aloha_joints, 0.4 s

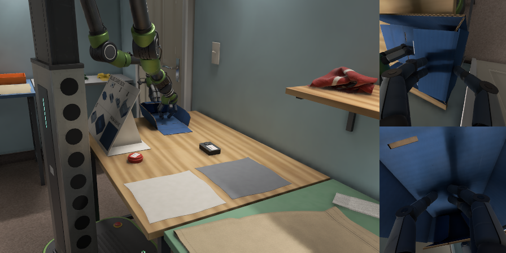R joints -45 27 35 -41 -39 -77, 498 185 23, 4 37 -93, -92 37 11, 19, tips 0 -18 146, 12 18 147, -12 17 146. L joints 15 10 75 -13 -78 -117, 497 303 84, -10 -42 -90, 22 87 -43, 50, tips 0 30 145, 12 -37 146, -12 -36 146. Torso joints 782. Base. Camera -481 -1243 537, 60 74 -32, 78 -62 3
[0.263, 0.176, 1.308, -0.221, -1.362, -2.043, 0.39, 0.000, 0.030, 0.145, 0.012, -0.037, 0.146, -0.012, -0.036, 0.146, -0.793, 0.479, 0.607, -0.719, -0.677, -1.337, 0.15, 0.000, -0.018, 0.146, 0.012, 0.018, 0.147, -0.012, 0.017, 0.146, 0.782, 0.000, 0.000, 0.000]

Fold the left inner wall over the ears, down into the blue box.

[0.204, 0.147, 1.322, -0.342, -1.320, -1.955, 0.41, 0.000, 0.036, 0.146, 0.012, -0.032, 0.146, -0.012, -0.033, 0.146, -0.788, 0.506, 0.526, -0.737, -0.645, -1.309, 0.31, 0.000, -0.035, 0.150, 0.012, 0.023, 0.148, -0.012, 0.017, 0.146, 0.781, 0.000, 0.000, 0.000]
